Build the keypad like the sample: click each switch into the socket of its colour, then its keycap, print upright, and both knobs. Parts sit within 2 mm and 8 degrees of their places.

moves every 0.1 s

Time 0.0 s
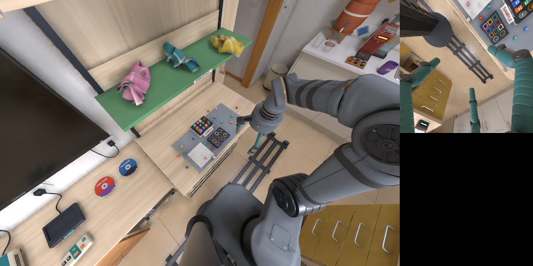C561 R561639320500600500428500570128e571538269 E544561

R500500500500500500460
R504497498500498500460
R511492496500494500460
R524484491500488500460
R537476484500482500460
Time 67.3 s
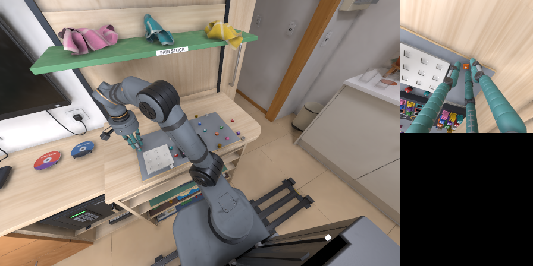C548 R423638353500600500400500492029e473552326 E476548

R500501500
hold
hold
hold
R500500500500500500481
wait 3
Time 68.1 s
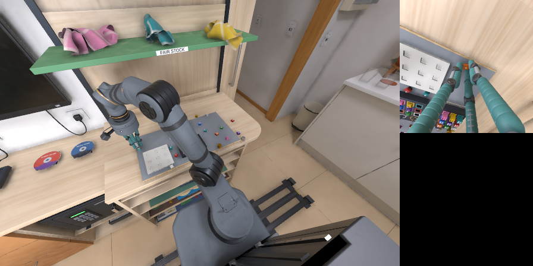C548 R423638353500600500400500492020e473552326 E476548

hold
hold
hold
hold
R500497500
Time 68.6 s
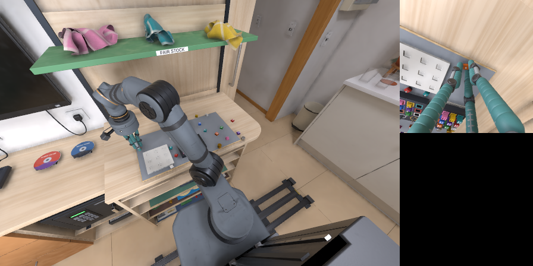C548 R423638353500600500400500492018e473552326 E476548

R500491500
R509486500
R524484500500502500500
R542484499500505500500
R556487498499508499500
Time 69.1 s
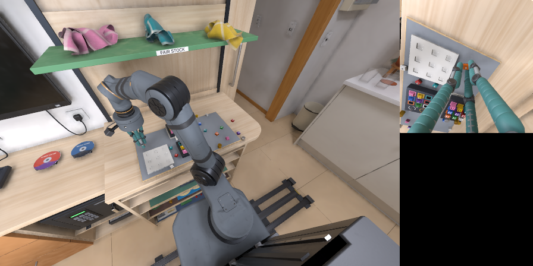C548 R433631353499600501400499495018e484547324 E476548

R564490498499510499500
R566493498499511499500
R567495498499512499500
R566497498499512498500
R564498498499511498500
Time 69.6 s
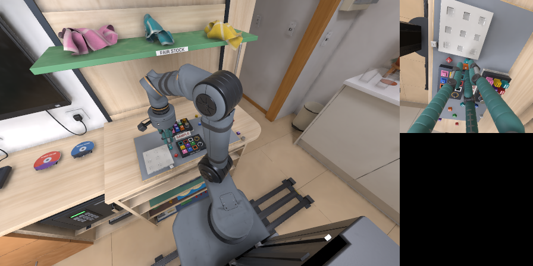C548 R468627351499600500401498516018e513541315 E476548

R560500498499510498500
R552501499499509499500
R541502500500508499500
R529504500500506498500
R518505499
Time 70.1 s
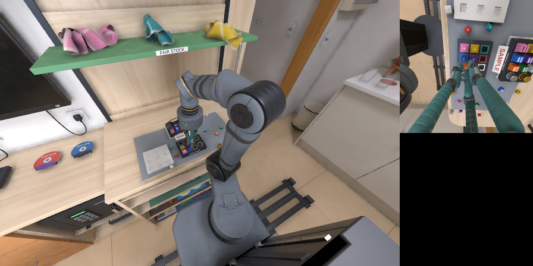C548 R493628350499600500405499531018e529542306 E476548

R509504500500502499500
hold
hold
hold
R500500500
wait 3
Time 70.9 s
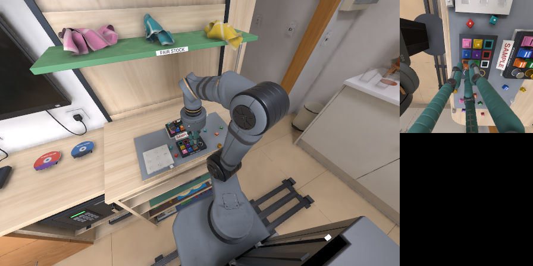C548 R496629350500600500406500533018e530542305 E476548

R500503500500498500500
R500507500500497500500
R500507500
R500506500500499500500
R500505500
